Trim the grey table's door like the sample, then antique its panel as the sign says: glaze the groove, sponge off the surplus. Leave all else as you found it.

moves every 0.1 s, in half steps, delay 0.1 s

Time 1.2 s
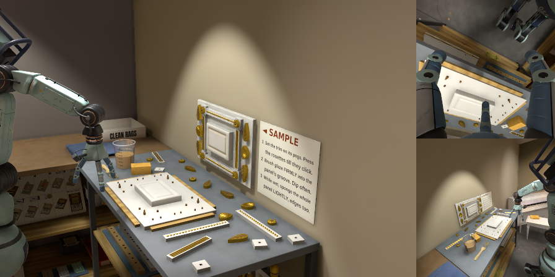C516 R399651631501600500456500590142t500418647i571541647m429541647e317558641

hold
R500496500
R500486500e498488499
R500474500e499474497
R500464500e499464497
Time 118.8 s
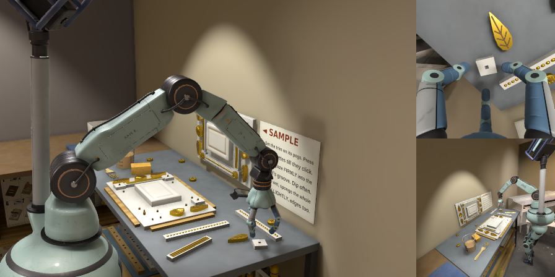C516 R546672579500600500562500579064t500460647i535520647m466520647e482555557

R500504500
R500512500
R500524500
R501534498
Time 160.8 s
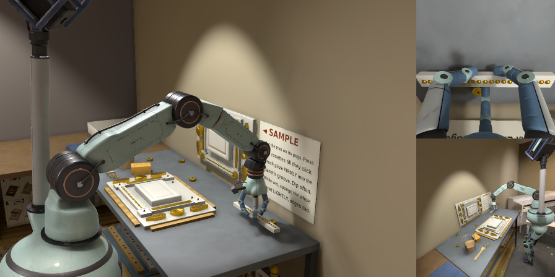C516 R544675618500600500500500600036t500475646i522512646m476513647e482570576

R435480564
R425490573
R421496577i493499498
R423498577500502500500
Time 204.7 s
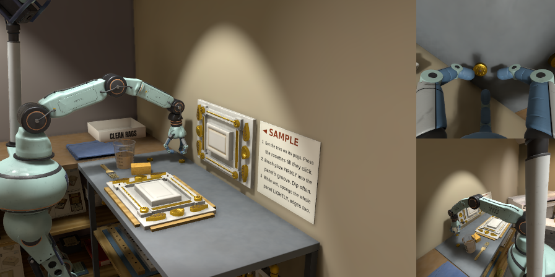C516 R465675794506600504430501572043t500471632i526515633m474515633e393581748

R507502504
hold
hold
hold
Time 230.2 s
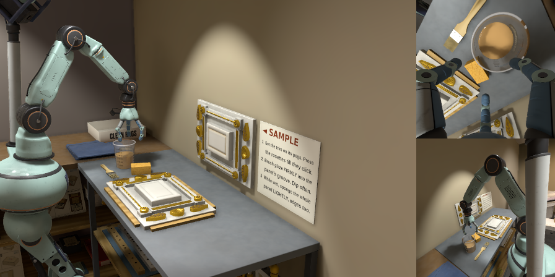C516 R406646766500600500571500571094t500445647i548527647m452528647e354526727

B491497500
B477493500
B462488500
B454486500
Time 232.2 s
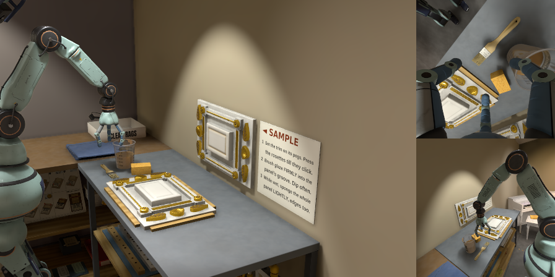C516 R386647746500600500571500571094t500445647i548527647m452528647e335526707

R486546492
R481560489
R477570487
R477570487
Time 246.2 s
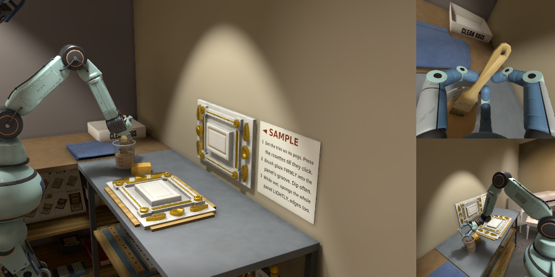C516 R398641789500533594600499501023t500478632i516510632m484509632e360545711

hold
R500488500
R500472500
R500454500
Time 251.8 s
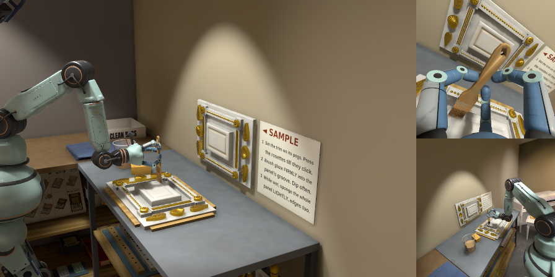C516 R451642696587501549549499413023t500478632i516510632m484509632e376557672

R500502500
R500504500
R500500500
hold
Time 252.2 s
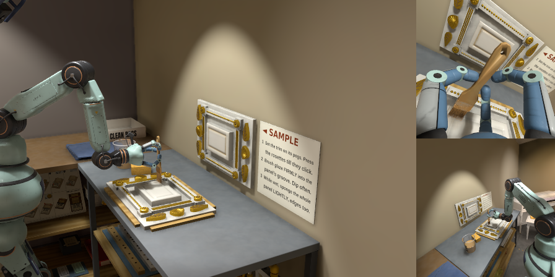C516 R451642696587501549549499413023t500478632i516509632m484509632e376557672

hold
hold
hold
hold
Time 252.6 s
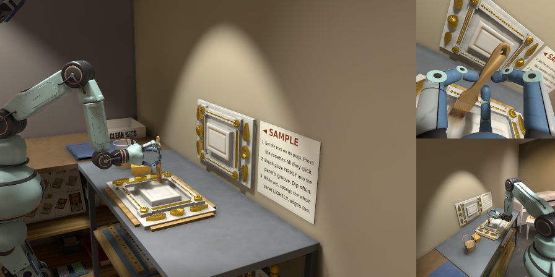C516 R451642696587501549549499413023t500478632i516509632m484509632e376557672

R500500500491500495500
R500498500482500490500
R500498500479500488500
R500500500481500489500
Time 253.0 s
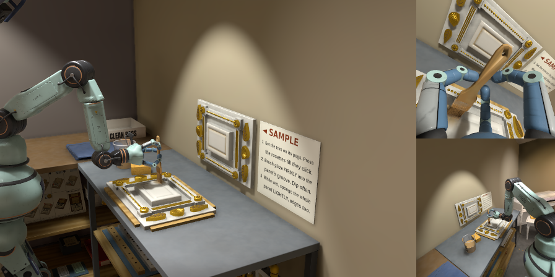C516 R451641696587501549548489413023t500478632i516510632m484509632e376557672

R500500500488500493500
hold
hold
hold
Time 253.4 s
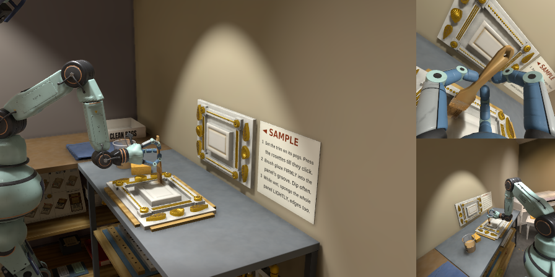C516 R451641696587501548548481414024t500478632i515511632m483508632e376557672

R504502497
R506502494
R508502490
R509502484i500494498m503499498
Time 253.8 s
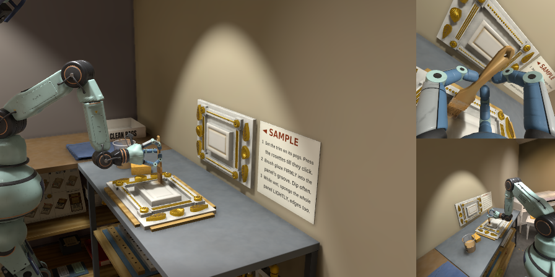C516 R452641695587501549548481414024t500478632i515511632m483508632e376557671

R512502479
R515502474
R515500472i498496498m503500499
R515500472
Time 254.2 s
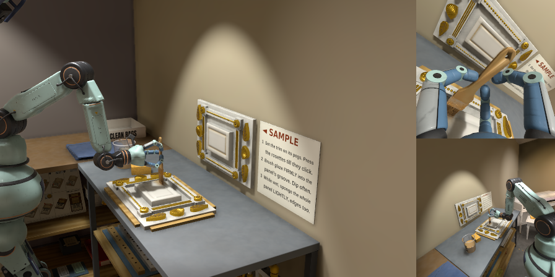C516 R454641690587501549548481414022t500478633i515511631m485508631e376558669

R516500470
R516502470
R518500471m500499499
R515500472
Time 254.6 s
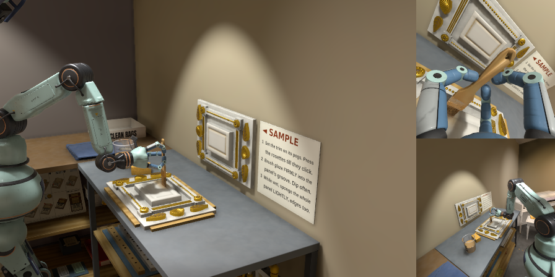C516 R458641684587501549548481414021t500478632i514512631m487508630e376559665

R515502472
R515502472
R515502472
R515502472
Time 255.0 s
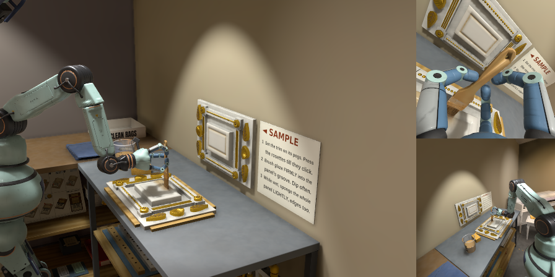C516 R461641678587501549548481414021t500478632i514512631m486508630e376560661

R515502472
R517500473i500495499m500498500
R517502473
R515502472
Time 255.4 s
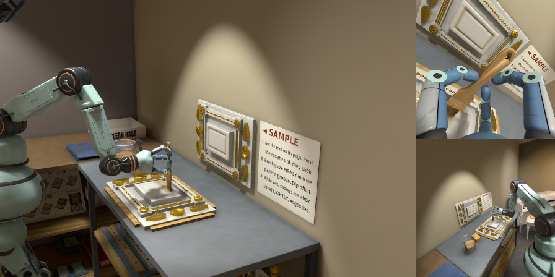C516 R465641672587501549548481414021t500478632i514512631m486508630e376562658

R515502472500500500500
R515500472
R515500472
R515502474
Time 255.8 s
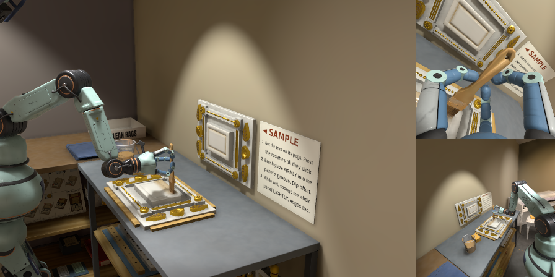C516 R468641666587501549548481414022t500478632i514512631m486508631e376564654

R512502479
R509502484
hold
hold
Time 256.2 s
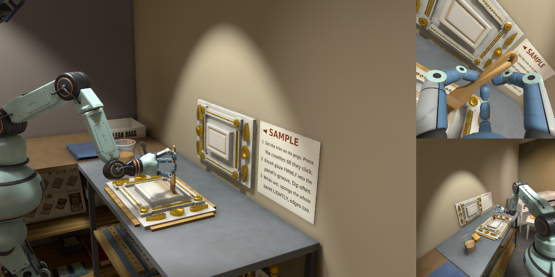C516 R470641662587501549548482414022t500477633i512513631m486507631e377566652

Ri502493499
hold
R500498500500500500500
R500490500500498500500i500495499m502500499
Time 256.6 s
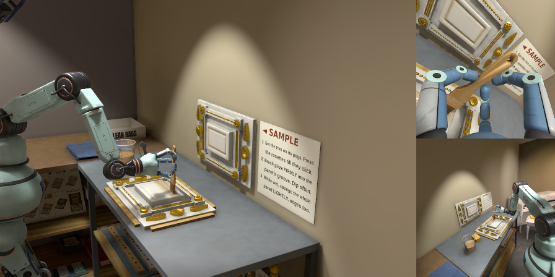C516 R470641662587501549548482414022t500477633i513513631m486507631e377566652

R499480502498498499500
R492470514497494501500
R483468532499492502500
R470472550499488502500
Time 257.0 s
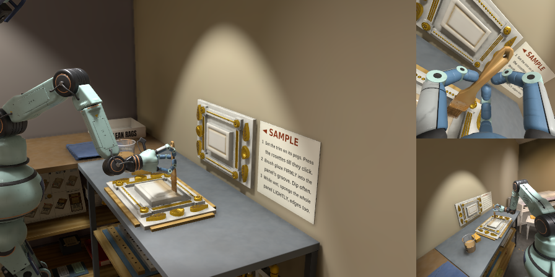C516 R469636664586502551551482416021t500478632i513511631m487509631e375562652

R460482565498484504500i499498498m500497499
R453484577500480504500
R450484587499476506500
R449482588499472506500
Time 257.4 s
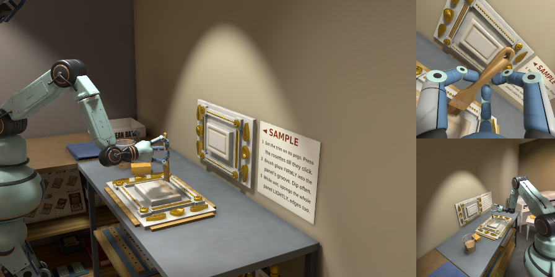C516 R459632679579505562561483423021t500478632i513511630m487509631e372555658

R447482587498470508500
R447484587498468508500t500504499i498498500m499496499
R449484588498468508500
R450484587496466507500
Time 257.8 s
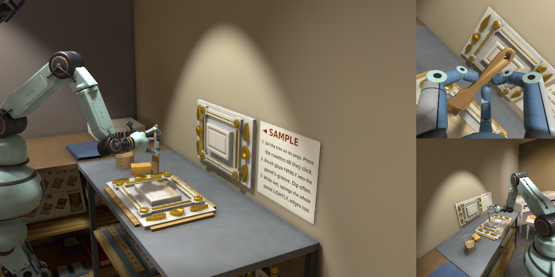C516 R448629699563510577577486438021t500478633i513512631m486508631e368548664

R449484588496466507500
R448482590496464507500
R449482588495464509500
R450484587493464508500
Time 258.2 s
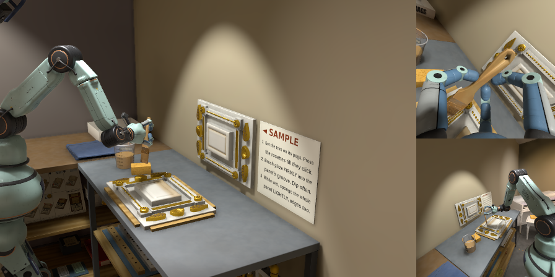C516 R436625719541516590591489460021t500478633i512512631m486508631e365543672

R451484585494466506500t500504498i499499499
R449484588494464506500
R449484588493466505500
R448482590493466505500
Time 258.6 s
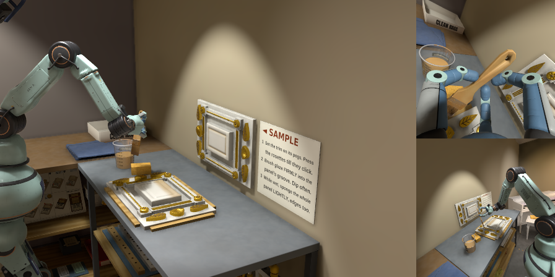C516 R424622738516522596599492485021t500478633i512513631m486508631e362540680

R448484590493468505500
R452486588494470503500
R451486589494470503500
R449488588494472503500
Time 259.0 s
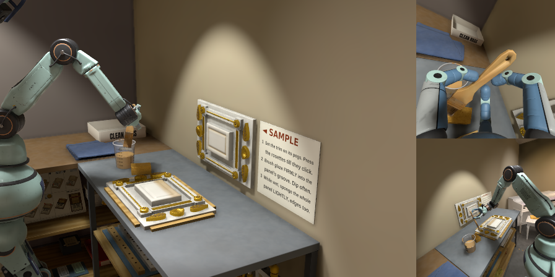C516 R412619758492527596599495509021t500478633i512513631m485508631e359537690

R450490587495476502500i500498499m501496498
R451492585496478503500
R455494578496480503500
R461496567497486501500
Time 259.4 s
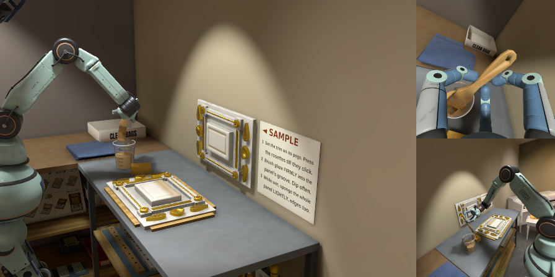C516 R400617777475531592596498528021t500478633i512513631m485508631e357537700

R469496552497490501500
R478498536
R486500525500496500500
R493498512
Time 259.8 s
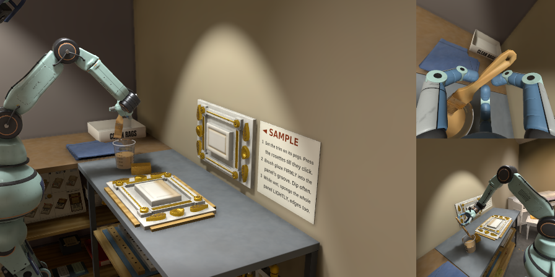C516 R394616788468532589594499534021t500478633i512513631m485508631e355538706

hold
hold
hold
R500506500500498491500
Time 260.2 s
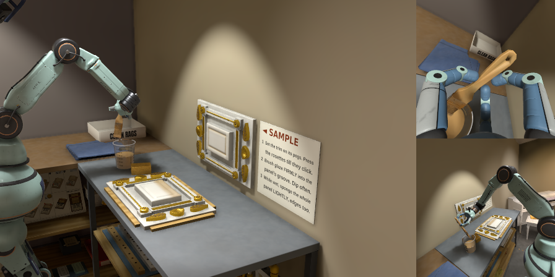C516 R393616789468532589594498535021t500478633i512513631m485508631e355538706

R498512499500496484500
R498516499499494477500
R497518501499492477500
R497526501499494486500
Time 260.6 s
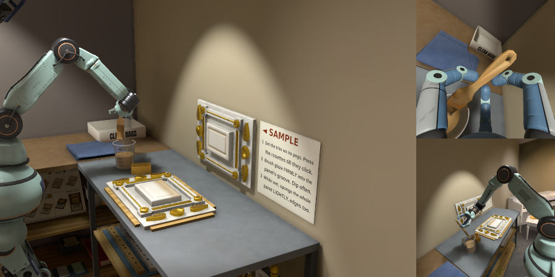C516 R393619789469537588591486538021t500478633i512513631m485508631e354538707

R500538500
R500556500
R500568500i501498500
R500568500
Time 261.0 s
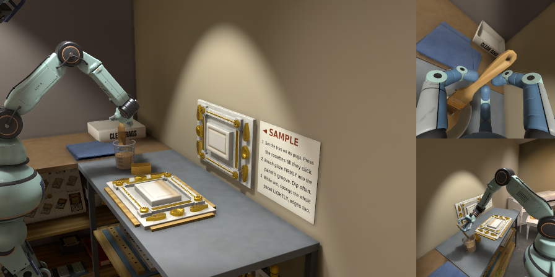C516 R393629789469538587590482540021t500478633i512513631m485508631e357541708

R501558498
R501544498
R500532500
R500516500
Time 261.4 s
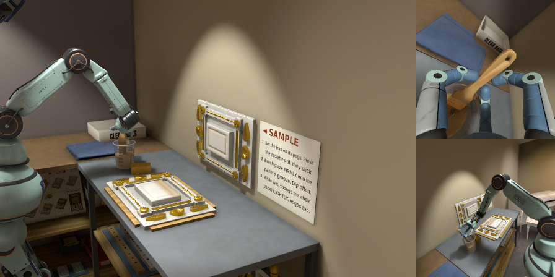C516 R393640789469538587590483540021t500478633i512513631m486508631e363548711

hold
hold
hold
hold
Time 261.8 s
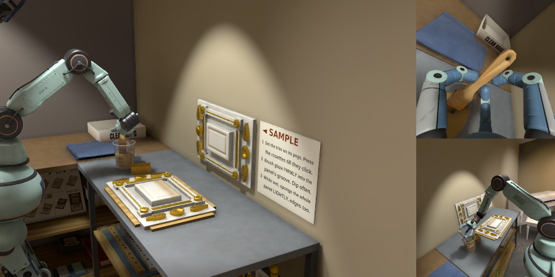C516 R393642789469538587590483540021t500478633i512513631m486508631e364550712

R500486500
R500472500501500498500
R498454499
R498438499
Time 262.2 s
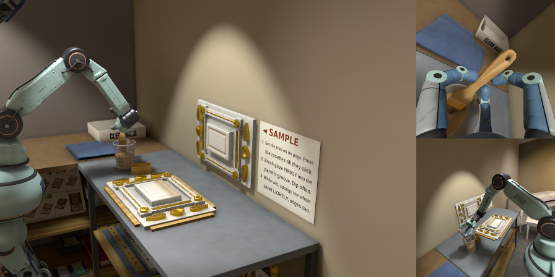C516 R393637789469538587590482539021t500478633i512513631m486508631e363548711

R499424502
R500418500
R503432490500502500500
R508448477502504501500
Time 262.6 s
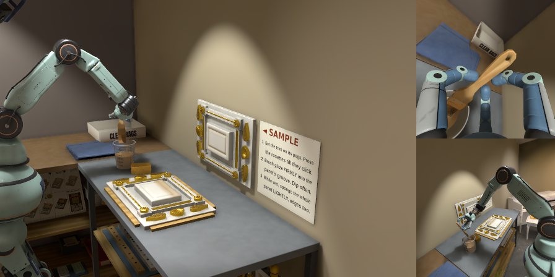C516 R393621788470538587590482539021t500478633i512513631m486508631e355539707

R516470459502508501500
R525486438504514502500
R529500418506522501500
R534504405506530501500
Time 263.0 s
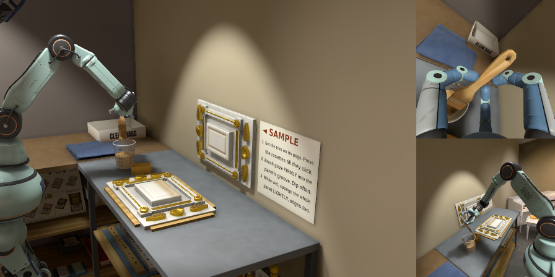C516 R397615778477536590593482531021t500478633i512513631m486508631e352534701

R536508399506536501500
R536512399507538499500
R536514401507542499500
R536516401509546500500
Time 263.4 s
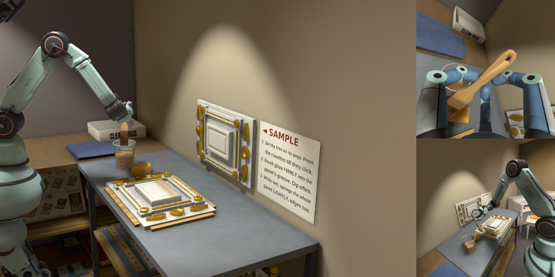C516 R406617755503531595598481503021t500478633i512513631m486508631e350531691

R536518399510548499500
R536520399508548498500
R535520403506548497500
R538522402508550498500
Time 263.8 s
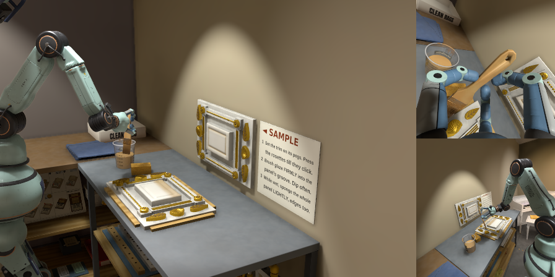C516 R415621733537524590592481467021t500478633i512513631m486508631e350530682

R538522402507548495500
R537522399507548495500
R537520404507544495500
R539520405506542494500
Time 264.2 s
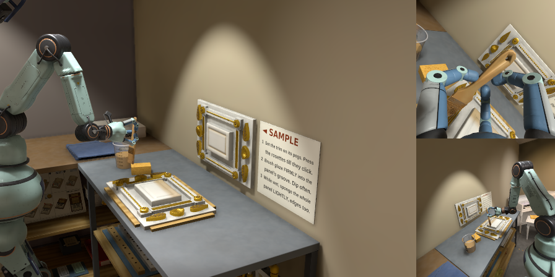C516 R424626710567517572574481436021t500478633i512513631m486508631e353533675

R537520408503536495500
R534520418503530495500
R527526435502524496500
R518534455502518496500
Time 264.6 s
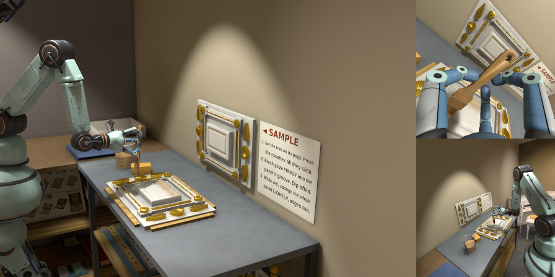C516 R432630690584512554555481419021t500478633i512513631m486508631e359538668

R510534478501512498500
R504526493
R500514500500504500500
hold
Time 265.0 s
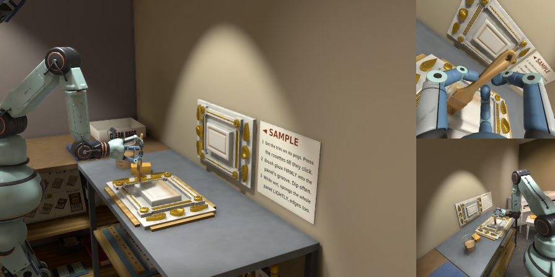C516 R434636686587511548549481415021t500478633i512513631m486508631e365544665

hold
hold
R500504500501500498500
R498506499502498496500
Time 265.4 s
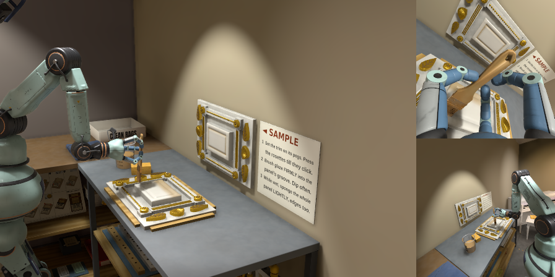C516 R434636686588511547548481414021t500478633i512513631m486508631e365544665

R496510498501498494500
R496510498502498492500
R497510496502498492500
R497510496502498492500
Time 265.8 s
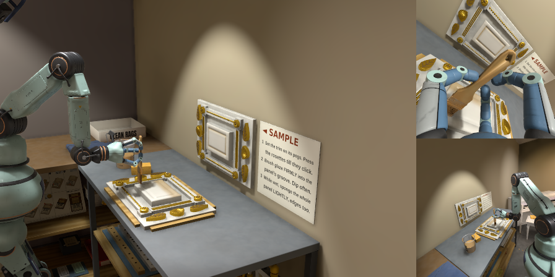C516 R433639686587506548548480415021t500478633i512513631m486508631e368548663

R496510498
hold
R500502500501500498500
R500502500
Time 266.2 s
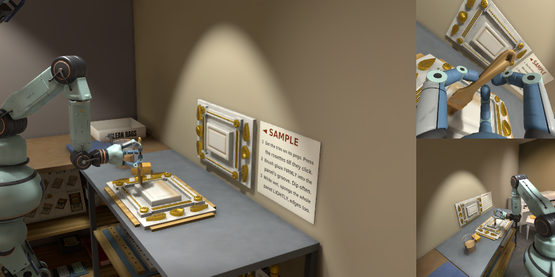C516 R433640685587503549548479415021t500478633i512513631m486508631e371552662

R500502500
R500502500
hold
R500502500
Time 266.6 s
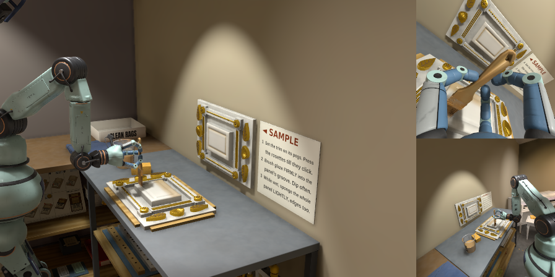C516 R433640685587503549548479415021t500478633i512513631m486508631e371553662

R500502500
R500502500
R500502500
R500502500
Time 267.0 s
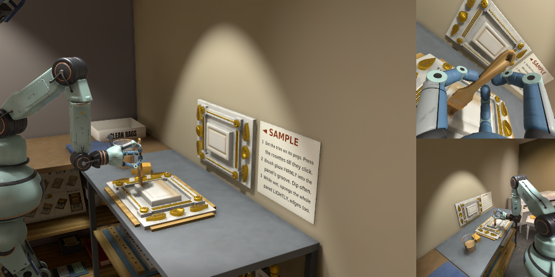C516 R433641685587503549548479415021t500478633i512513631m486508631e372553661

R500502500
R500502500
R500502500
R500504500
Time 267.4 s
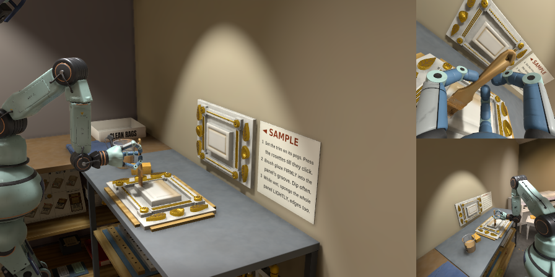C516 R433641685587503549548479415021t500478633i512513631m486508630e372553661

R500500500
hold
hold
hold
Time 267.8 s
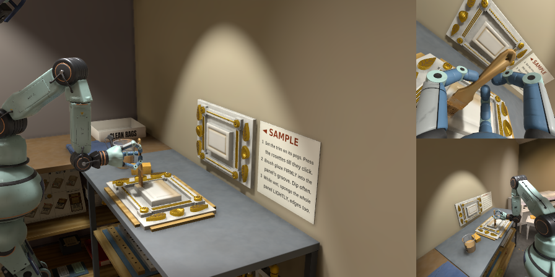C516 R433641685587503549548479415022t500478633i513513631m485508630e372553661

hold
hold
R500500500491500495500
R500498500482500490500
